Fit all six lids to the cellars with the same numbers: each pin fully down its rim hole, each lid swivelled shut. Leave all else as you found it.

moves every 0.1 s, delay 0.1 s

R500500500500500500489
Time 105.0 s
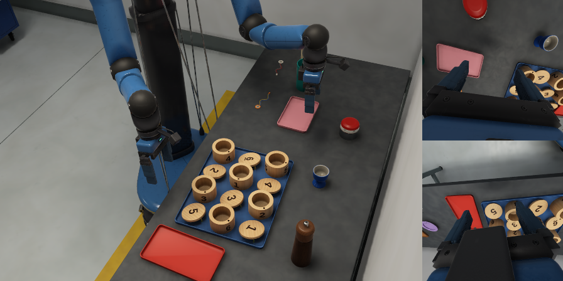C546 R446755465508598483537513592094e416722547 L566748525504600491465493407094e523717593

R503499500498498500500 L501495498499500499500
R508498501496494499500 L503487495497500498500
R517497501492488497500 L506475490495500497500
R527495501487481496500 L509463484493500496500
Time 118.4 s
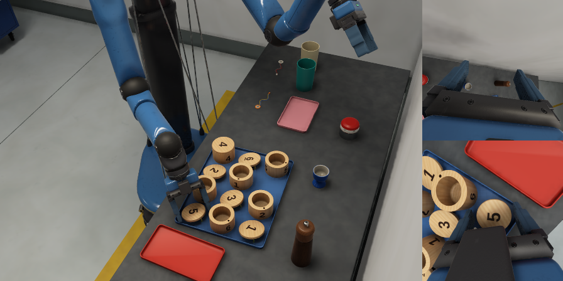C546 R469785447525587458406511466083e421740544 L588674486539566436452455425094e542702561

R500500500
hold
hold
hold
R500490500
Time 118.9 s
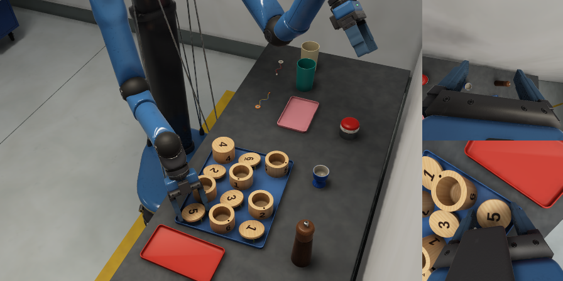C546 R469784447525587458406511466074e421740544 L588674486539566436452455425094e542702561

R501479501
R506468504
R513463508501501501500
R527475517503501502500
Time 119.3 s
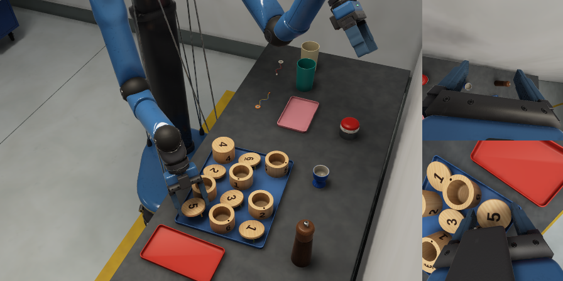C546 R469778447525587458406511466074e421739543 L588674486539566436452455425094e542702561

R541491525504502503500
R547498529504502503500
R548498530504502503500
R547499530505502503500
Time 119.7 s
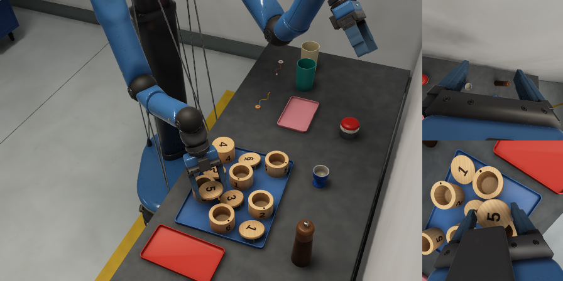C546 R486770457521590462405509469074e429737543 L588674486539566436452455425094e542702561

R546499529505502503500
R546498529504502503500
R546498530504503503500
R547498530504503503500
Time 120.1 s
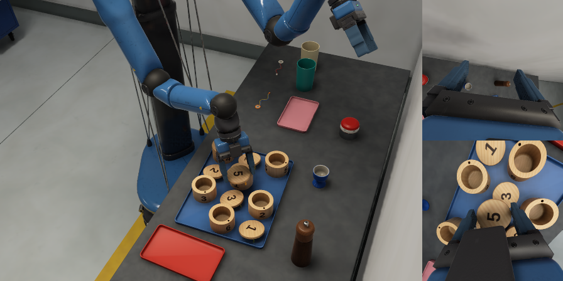C546 R506769471514593467404505473074e441733543 L587674486539566436452455425094e542702561

R547498530504502503500
R546498529504502503500
R543498528504502502500
R533500521503501501500
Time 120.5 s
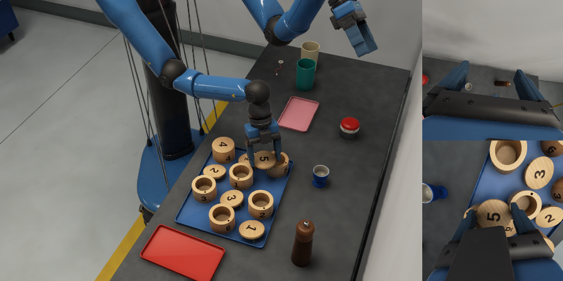C546 R527769484508596472402502478074e456724544 L588674486539566436453455425094e542702561

R521502514502501501500
R510502507
hold
hold
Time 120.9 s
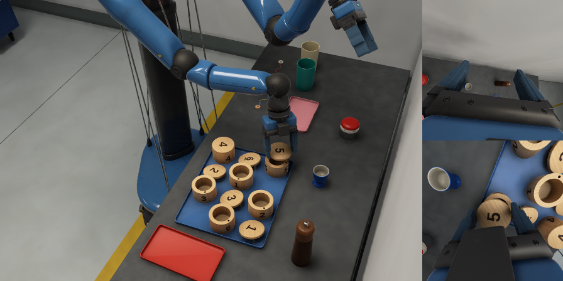C546 R538770491505597475402500480074e465717544 L588674486539566436453455425094e542702561

hold
R499501499
R500502499
R500503500501500501500
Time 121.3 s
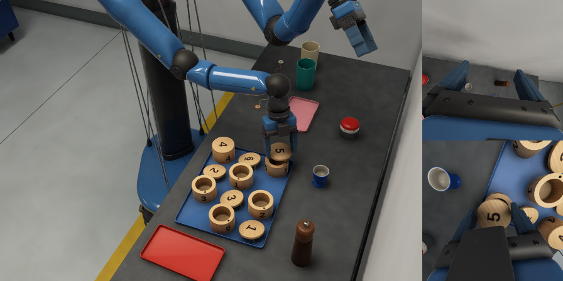C546 R538770491506597475402501480074e464717544 L587674486539566436452455425094e542702561

R500504500
R499503500500500500500
hold
hold
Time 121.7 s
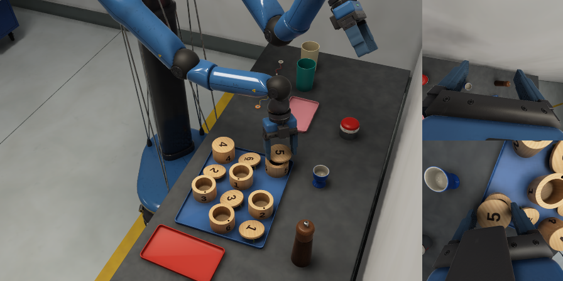C546 R538771490505597476402500480074e465717544 L588674486539566436452455425094e542702561

hold
hold
R500503500
R500506500500499500500
R500506500500498500500
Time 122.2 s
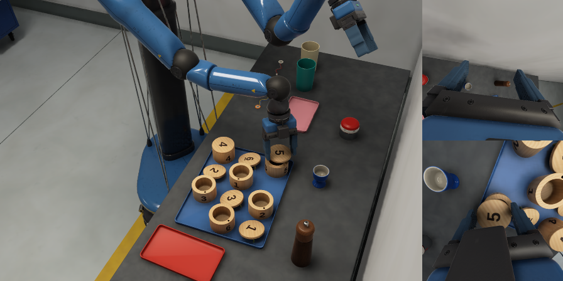C546 R538772490505597476402500480074e465717544 L588674486539566436452455425094e542702561

R499506500500496500500
R498503499500491500500
R498500498500486500500
R498500498500485500500
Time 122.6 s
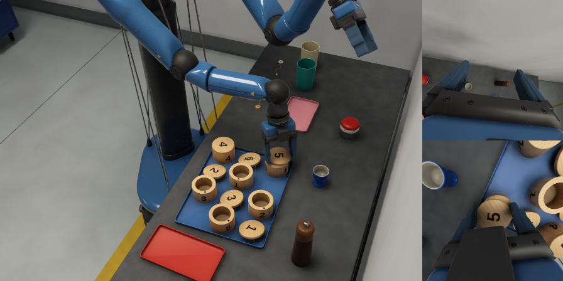C546 R537774490507597476404500472074e464718544 L588674486539566436452455425094e542702561

R498500498500485500500
R498500498500486500500
R499500498500488500500
R499501499500493500500
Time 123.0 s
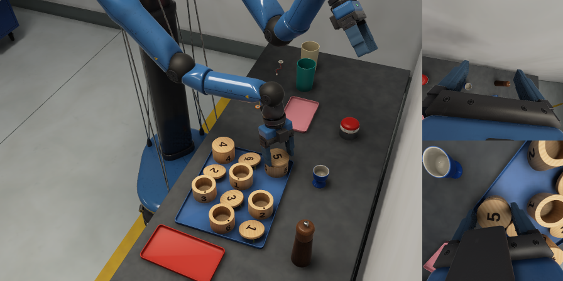C546 R537775489512597478412500453074e461720543 L588674486539566436452455425094e542702561

R500501499500497500510
R500501500
hold
hold
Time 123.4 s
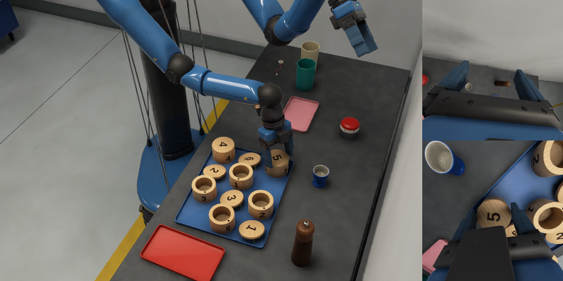C546 R537775489514597479417500445074e460720543 L588674486539566436452455425094e542702561

hold
hold
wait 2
R499492500
R497485500499501498500
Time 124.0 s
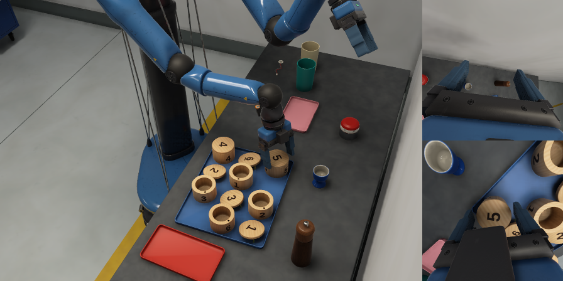C546 R536775489514597479417500445084e460720543 L588674486539566436452455425094e542702561

R488486501496502493500
R477489501493503487500
R466491502492505485500
R458492503492506486500
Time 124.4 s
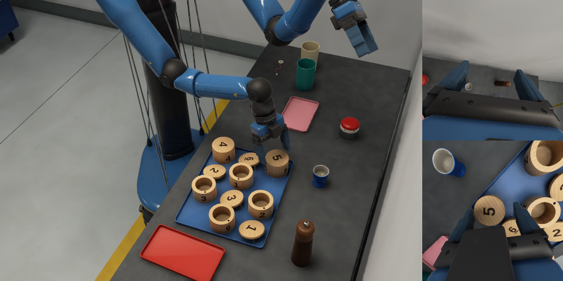C546 R531770489523594473415506447084e451729547 L588674486539566436453455425094e542702561

R454495504493507490500
R452499504495508495500
R451502504497509501500
R450505504499510507500
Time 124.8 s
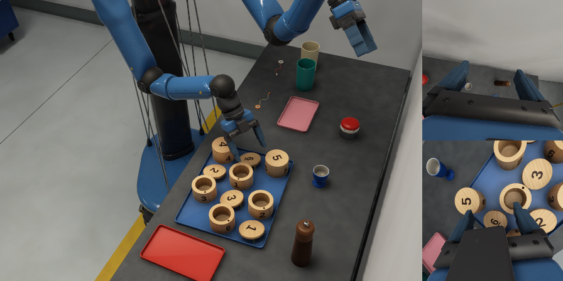C546 R512767490534586461412514455084e431742558 L587674486539566436452455425094e542702561

R452507505502510511500
R454508505503510515500
R464506504502509514500
R478504503502506510500
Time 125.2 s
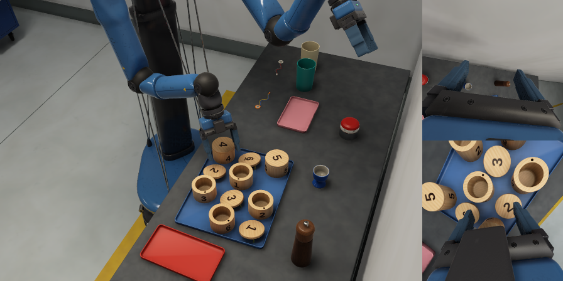C546 R491770492515590459405501468084e423745563 L588674486539566436452455425094e542702561

R489502501501503506500
hold
hold
R500507497
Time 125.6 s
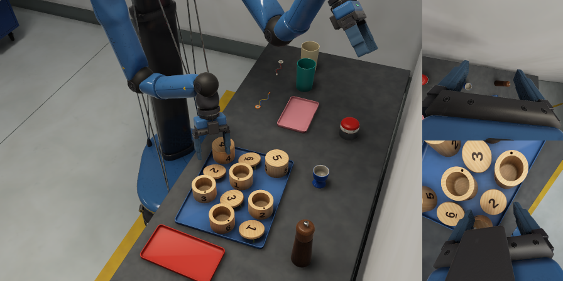C546 R484771493504591459404492474084e423745563 L588674486539566436452455425094e542702561

R500514493
R500522489
R501526488500499500500
R501524490
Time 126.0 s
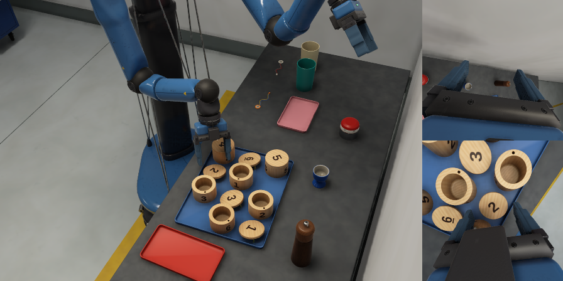C546 R485777490503591460404492474084e423744563 L587674486539566436452455425094e542702561

R501518492
R500509496
hold
hold
